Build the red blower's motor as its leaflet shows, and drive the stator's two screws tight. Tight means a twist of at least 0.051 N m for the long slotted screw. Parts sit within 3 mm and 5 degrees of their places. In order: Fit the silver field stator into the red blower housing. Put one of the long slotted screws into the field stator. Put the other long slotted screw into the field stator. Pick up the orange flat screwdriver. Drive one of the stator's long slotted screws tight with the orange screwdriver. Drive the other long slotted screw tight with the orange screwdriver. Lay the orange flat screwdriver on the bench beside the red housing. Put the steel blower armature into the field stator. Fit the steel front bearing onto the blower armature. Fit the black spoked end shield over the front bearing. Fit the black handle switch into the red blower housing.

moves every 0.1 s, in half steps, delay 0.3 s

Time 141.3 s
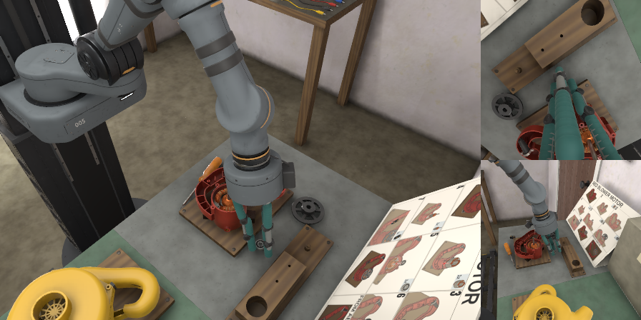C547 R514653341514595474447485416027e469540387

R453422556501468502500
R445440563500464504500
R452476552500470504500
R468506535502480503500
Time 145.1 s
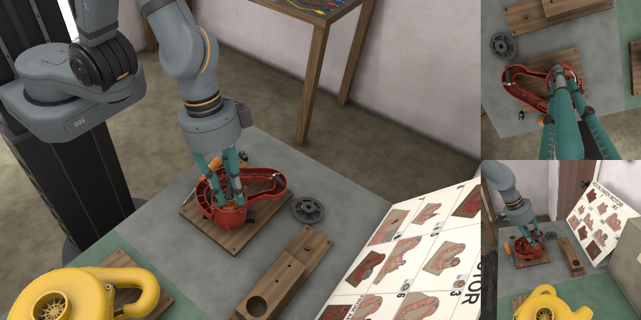C547 R499641358523595481478486403034e450528398

R500474500
R503446501
R518438503499496498500
R539452506498490497509
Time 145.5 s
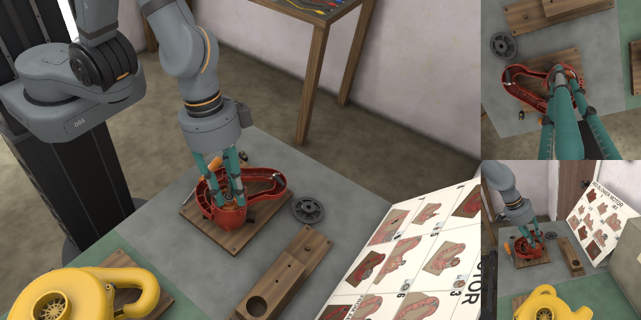C547 R499640359522596481479486403034e448528399

R575484510497484495500
R602514516497480492500
R612532519497478492500
R611538518497476495500
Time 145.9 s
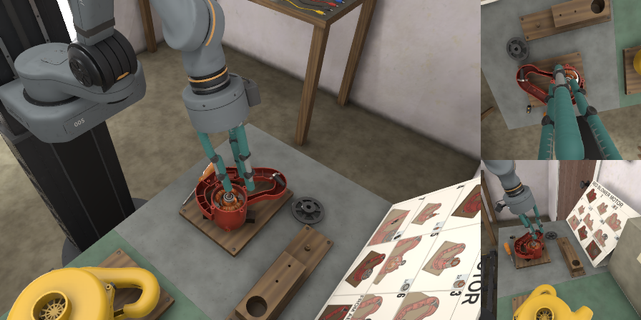C547 R507630360526595481485485402040e447527401

R608542517499478498500
R601544517500480500500
R580542514499484498500
R555536508499488498500
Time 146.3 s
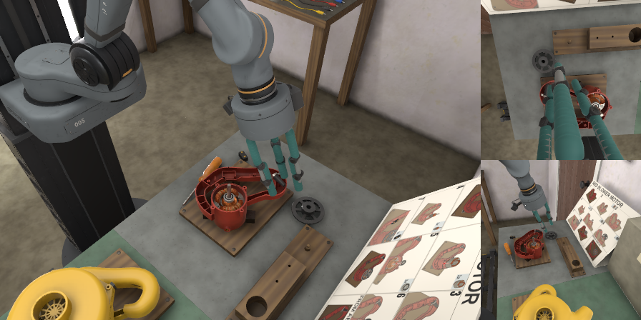C547 R530638363530594485500484401044e465534396

R527522505
R510508501
hold
hold
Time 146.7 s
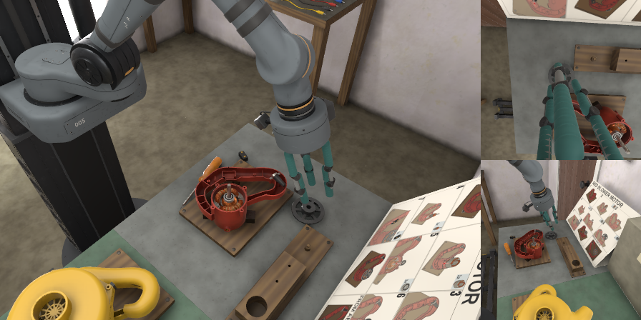C547 R543645365530594487509484402044e476542394

R502520499
R503542498
R503550498
R502546499
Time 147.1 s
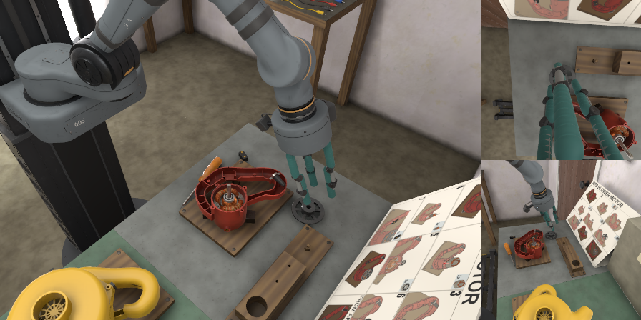C547 R543647365531594487509483402044e477542393

R500536500
R500526500
R500516500
R498506501500498500486
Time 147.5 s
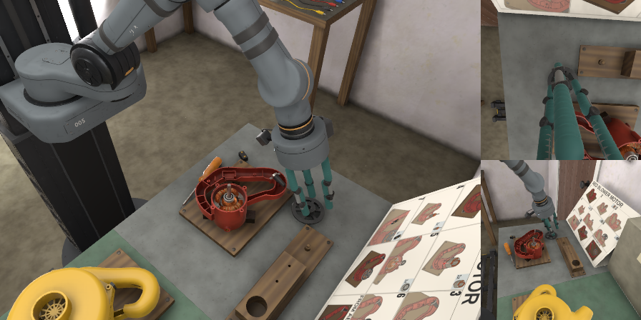C547 R544656365531594487509484402044e481547391

hold
hold
hold
hold
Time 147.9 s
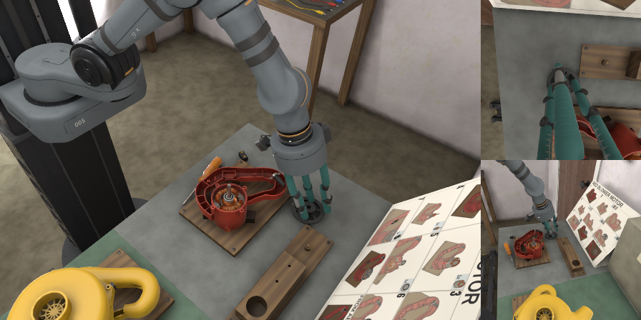C547 R544658365532594487510483402036e482547391

hold
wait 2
R496472498
R489440498499502498500
R466418495499504498500
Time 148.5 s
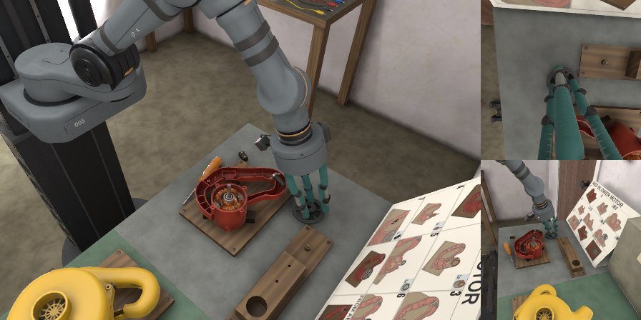C547 R544658365531594487510484402035e482547391

R443414491499506498500e431444525
R423418487498508501500e419446525
R413428486499510503500e414452526
R404436483500512504500e412460522
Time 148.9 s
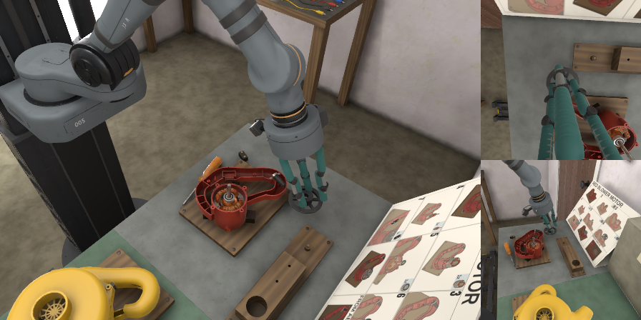C547 R537643364533593486507482402035e470538395

R400444485500512504500
R398456484500512504500
R399470483502512503500
R423496487504508502500
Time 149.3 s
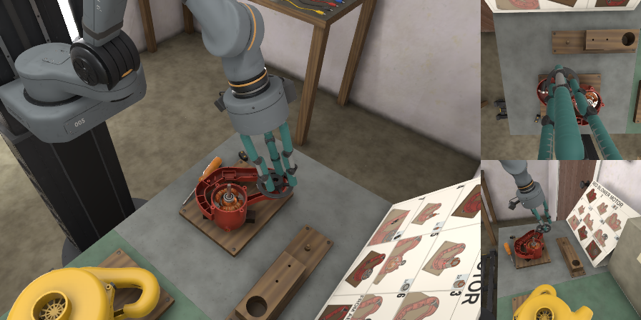C547 R517628361531593482499482402035e451528400

R451520490504504502500
R478520495
R494508499501502502500
R498500501
